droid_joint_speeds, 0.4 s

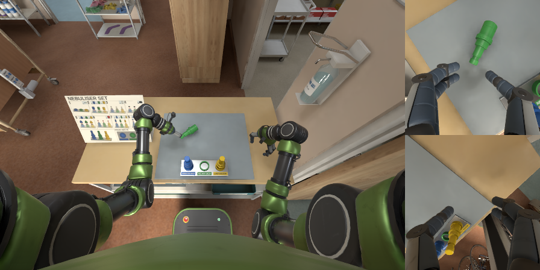R joints 20 -4 118 35 -94 125, 453 -288 993, 0 0 -100, -72 -70 0, 70, tips 0 -44 145, 12 43 147, -12 43 147. L joints 5 13 87 46 -109 51, 572 155 940, 32 -24 -92, -60 -80 0, 47, tips 0 33 145, 12 -31 147, -12 -31 147. Torso joints 742. Base. Head 0 60. Camera 100 0 1731, 50 0 -87, 0 -100 0

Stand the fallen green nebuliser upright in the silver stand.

[0.00, 0.00, 0.00, 0.00, 0.00, 0.00, 0.45, 0.000, 0.000, 0.000, 0.000, 0.000, 0.000, 0.000, 0.000, 0.000, 0.02, 0.14, -0.40, 0.02, -0.04, -0.63, 0.63, 0.000, 0.000, 0.000, 0.000, 0.000, 0.000, 0.000, 0.000, 0.000, 0.000, 0.000, 0.000, 0.000, 0.00, 0.00]
